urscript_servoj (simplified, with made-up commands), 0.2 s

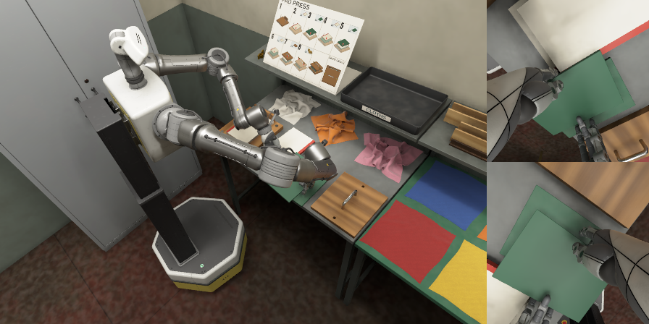R joints 57 88 -98 93 -55 47 -101, 464 -393 874, -9 85 -52, 2 -52 -85, 19, tips 30 104 101, 29 155 105, 6 125 133, -19 156 105. L joints 79 5 -98 96 50 -40 -134, 466 -333 902, 16 -94 -32, 13 -30 95, 19, tips 30 -105 101, 29 -152 108, 6 -128 133, -19 -156 105. Torso joints 773. Base. Camera -132 -1103 2050, 29 58 -76, 81 -57 -14
right: servoj([0.9864, 1.5275, -1.7151, 1.6250, -0.9622, 0.8122, -1.7624])
right: rq_move(208)
right: set_thumb([0.030, 0.104, 0.101])
right: set_index([0.029, 0.155, 0.105])
right: set_middle([0.006, 0.125, 0.133])
right: set_ring([-0.019, 0.156, 0.105])
left: servoj([1.3705, 0.0958, -1.7047, 1.6763, 0.8690, -0.6928, -2.3387])
left: rq_move(207)
left: set_thumb([0.030, -0.105, 0.101])
left: set_index([0.029, -0.152, 0.108])
left: set_middle([0.006, -0.128, 0.133])
left: set_ring([-0.019, -0.156, 0.105])
set_torso([0.773])
set_base([0.000, 0.000, 0.0000])

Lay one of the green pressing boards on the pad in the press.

right: servoj([0.9839, 1.5249, -1.7166, 1.6244, -0.9649, 0.8066, -1.7593])
right: rq_move(204)
right: set_index([0.029, 0.155, 0.104])
right: set_middle([0.006, 0.129, 0.133])
right: set_ring([-0.019, 0.156, 0.106])
left: servoj([1.3689, 0.0940, -1.7064, 1.6728, 0.8666, -0.6918, -2.3387])
left: set_thumb([0.031, -0.104, 0.101])
left: set_index([0.029, -0.155, 0.104])
set_base([0.000, 0.000, 0.0001])
